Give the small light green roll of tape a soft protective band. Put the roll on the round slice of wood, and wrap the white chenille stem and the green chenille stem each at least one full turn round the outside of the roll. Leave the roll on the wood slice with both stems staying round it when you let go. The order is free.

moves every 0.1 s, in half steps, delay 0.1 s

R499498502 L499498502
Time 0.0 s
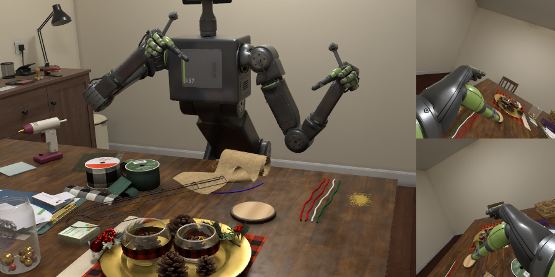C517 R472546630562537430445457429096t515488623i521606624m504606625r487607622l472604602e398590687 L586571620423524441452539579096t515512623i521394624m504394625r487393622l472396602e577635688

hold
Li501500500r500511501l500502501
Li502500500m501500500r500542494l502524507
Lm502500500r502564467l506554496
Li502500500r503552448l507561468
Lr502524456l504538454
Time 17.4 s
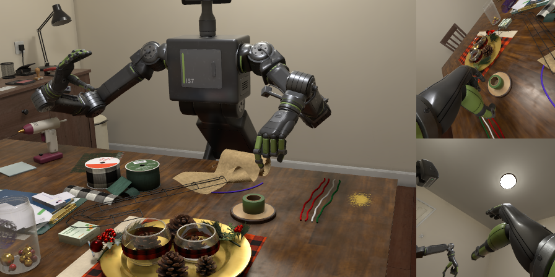C517 R400563659593500462500400500096t515488623i521606624m504606625r487607622l472604602e379609740 L539612563499600493573506568038t515490617i515418617m506457574r490460566l479461560e582598643

L571502559485546494500t501488495i501510498
L573502558483546493500t501490498i501512500
L573500558482546495500t501490499i501512500
L571500559484546496500i501506500
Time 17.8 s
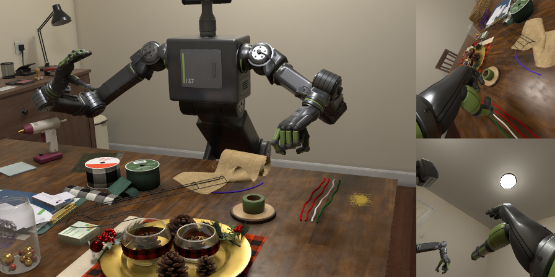C517 R400563659593500462500400500096t515488623i521606624m504606625r487607622l472604602e379609740 L554612575499598480592509538018t517477607i517431608m506457574r490460566l479461560e597599655

L572502560485546494500i501504500
L573502558485546494500t500498500i500501499
L573504558485546494500t500504499i501504498m500499499r500499499l500500499
L571508558485544494500t500501500i500501499m500499500r500499500l500499500
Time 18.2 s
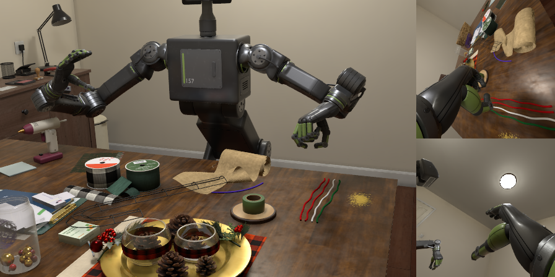C517 R400563659593500462500400500096t515488623i521606624m504606625r487607622l472604602e379609740 L570612587494595469600508503008t517470606i518438608m506457574r490460566l479461560e607597666

L571516559485542494500i500501500
L565530557488538494500t500495499i500503499m500500499r500500499l500500499e515510541
L556544552489532494500t500496500i499500500m500500501r500501500l500501500e522496548
L538558540495520497500t500498500i500502500m500501500e521498547
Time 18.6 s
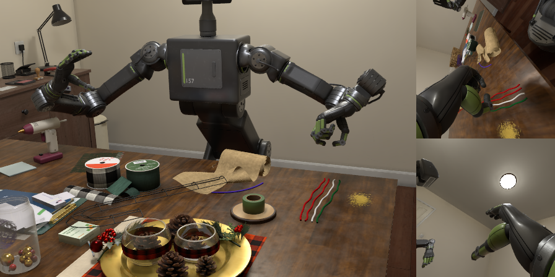C517 R400563659593500462500400500096t515488623i521606624m504606625r487607622l472604602e379609740 L584616599487591461596502471008t517470606i518440607m506456574r490459566l479460559e611599675

L521566529t500499501i499498501m500500501r500500501l500500501e506516537
L509564521i500499501e494528529
L505558516e492526523
L505550516501500498500
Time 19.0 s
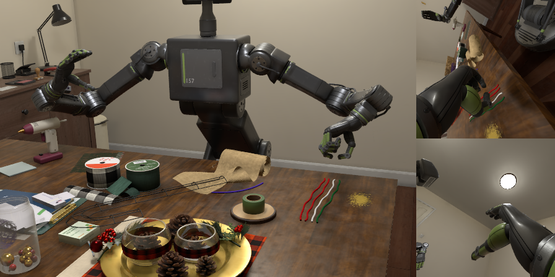C517 R400563659593500462500400500096t515488623i521606624m504606625r487607622l472604602e379609740 L590630606484590460593500462005t517468606i518439608m506457574r490460566l478461560e613602683

L504538513
L501520507
hold
hold
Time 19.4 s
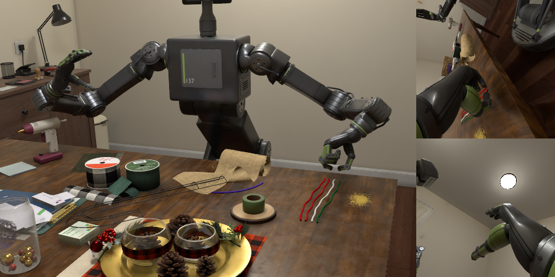C517 R400563659593500462500400500096t515488623i521606624m504606625r487607622l472604602e379609740 L591638608484591461593500462005t517467607i518439608m506457574r490460566l478461560e612605686

hold
hold
hold
L497498501
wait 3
